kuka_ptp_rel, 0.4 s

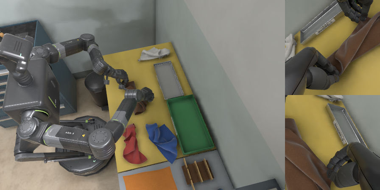R joints 104 29 -111 90 -102 39 -150, 576 -52 34, 0 -1 -100, 77 64 -1, 0, tips 16 43 122, 21 56 125, 4 54 124, -12 52 122, -27 54 109. L joints 70 37 -72 122 36 -93 77, 467 93 31, 0 -3 -100, -100 -1 0, 0, tips 16 -41 125, 21 -51 126, 4 -50 125, -12 -47 122, -27 -49 109. Torso joints 213. Base. Camera 488 -621 1037, 7 51 -86, 97 -23 -6

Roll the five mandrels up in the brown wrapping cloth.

R: PTP_REL {A1 2.82, A2 2.08, A3 -0.03, A4 5.66, A5 -6.40, A6 4.83, A7 14.14}
R: SET_thumb({thumb_x 0.8, thumb_y 2.1, thumb_z -0.5})
R: SET_index({index_x 0.4, index_y -1.2, index_z 0.4})
